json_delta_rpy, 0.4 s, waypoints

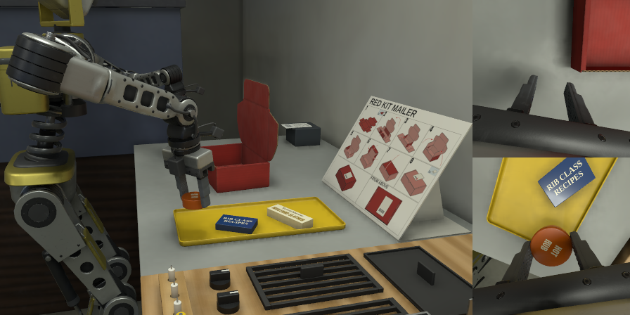R 300 -383 97, 15 10 -98, 53 -85 0, 56. L 401 176 114, 23 -4 -97, -21 -98 0, 42. Base. Camera 106 -1294 465, 29 91 -28, 95 -31 -1

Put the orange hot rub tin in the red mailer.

{"right": {"position": {"x": 9.0, "y": 14.0, "z": 17.1}, "rotation": {"roll": 0.0, "pitch": 0.0, "yaw": -1.5}, "grip": 0.48}, "left": {"position": {"x": 0.3, "y": -0.2, "z": 0.2}}}
